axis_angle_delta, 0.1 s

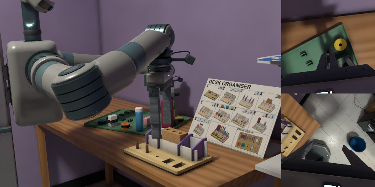R 349 -481 971, 0 0 -100, -63 -78 0, 128. L 773 336 755, 0 0 -100, 30 -95 0, 10. Base. Camera -61 -1362 1269, 36 91 -20, 93 -37 -4

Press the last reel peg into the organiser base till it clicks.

right position: 0.0 0.0 0.0
left position: 0.0 0.0 2.5; gripper: 0.0
base: 0.0 0.0 0.0
